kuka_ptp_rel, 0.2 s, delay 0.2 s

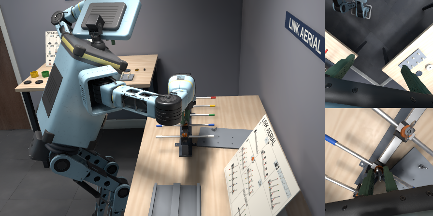R joints 119 69 -92 125 88 -88 131, 413 -311 868, 0 0 -100, 96 27 0, 23. L joints 44 117 25 125 135 -103 44, 290 356 1136, 0 0 -100, 0 100 0, 110. Torso joints 363. Base. Camera -213 -1485 1628, 36 81 -46, 90 -43 -7

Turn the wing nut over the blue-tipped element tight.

R: PTP_REL {A1 1.19, A2 -0.01, A3 1.30, A4 0.10, A5 1.75, A6 -1.71, A7 0.09}
